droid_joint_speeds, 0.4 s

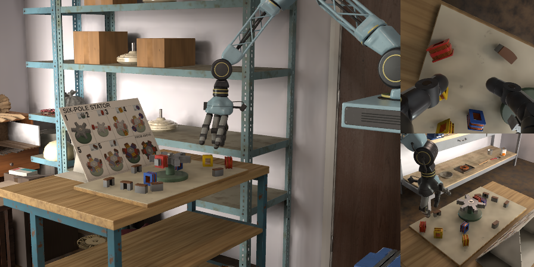R joints 5 46 28 105 -27 36 -74, 687 191 975, -2 7 -100, -35 94 7, 52, tips 0 -38 176, 30 125 157, 0 37 178, -30 124 157. Torso joints 635. Camera -572 1931 1385, 60 -78 -17, -79 -61 0

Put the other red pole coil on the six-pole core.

[0.25, 0.09, 0.11, 0.12, -0.31, -0.03, -0.74, 0.66, 0.000, 0.000, 0.000, 0.000, 0.000, 0.000, 0.000, 0.000, 0.000, 0.000, 0.000, 0.000, 0.000]
